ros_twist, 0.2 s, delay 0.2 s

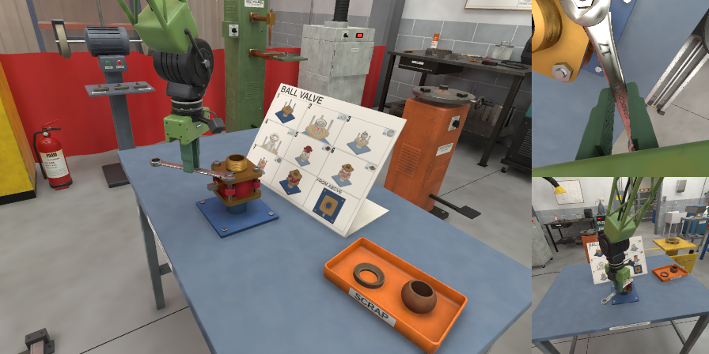R 754 75 128, -1 0 -100, -97 -24 1, 17. Base. Camera 291 -389 466, 76 44 -48, 52 -85 5

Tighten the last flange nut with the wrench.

twist: {linear: {x: 0.000, y: -0.002, z: 0.000}, angular: {x: 0.02, y: 0.01, z: 0.02}}
gripper: {position: 0.000}
cmd_vel: {linear: {x: 0.000, y: 0.000}, angular: {z: 0.00}}
